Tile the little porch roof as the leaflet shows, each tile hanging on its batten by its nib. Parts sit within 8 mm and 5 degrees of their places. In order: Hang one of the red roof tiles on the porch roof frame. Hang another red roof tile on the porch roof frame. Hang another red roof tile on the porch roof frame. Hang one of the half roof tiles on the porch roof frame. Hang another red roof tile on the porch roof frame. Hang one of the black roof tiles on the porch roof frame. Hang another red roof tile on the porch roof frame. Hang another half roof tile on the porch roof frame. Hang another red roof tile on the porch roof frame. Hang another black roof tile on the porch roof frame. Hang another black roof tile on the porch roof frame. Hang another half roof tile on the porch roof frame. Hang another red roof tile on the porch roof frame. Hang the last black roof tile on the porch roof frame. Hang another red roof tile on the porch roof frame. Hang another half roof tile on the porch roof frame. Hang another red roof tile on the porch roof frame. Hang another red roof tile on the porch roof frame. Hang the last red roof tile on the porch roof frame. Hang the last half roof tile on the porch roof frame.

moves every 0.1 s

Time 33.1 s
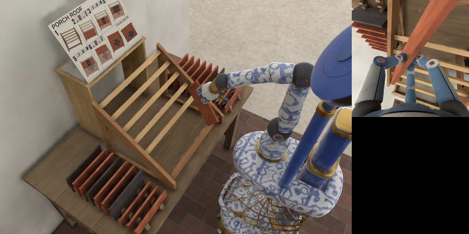C551 R528786513469584545418501443004t500484646i504504645m494504644e617700462

R479503455500481500500
R479504455500481500500
R479507456499481500500
R480513464499484500500
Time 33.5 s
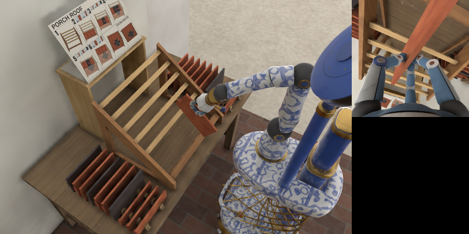C551 R519789493459584535437501423004t500484646i504504645m494504644e616700461

R483518475500488500500
R488518486500493500500
R493514493500496500500
R497507497
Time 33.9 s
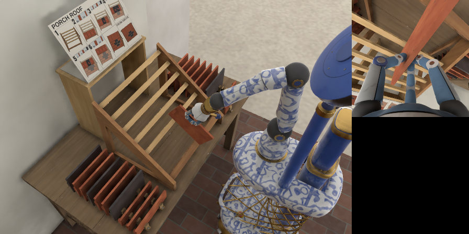C551 R513797486455584530447501415004t500484646i504504645m494504644e610700462

hold
hold
R501498500
hold
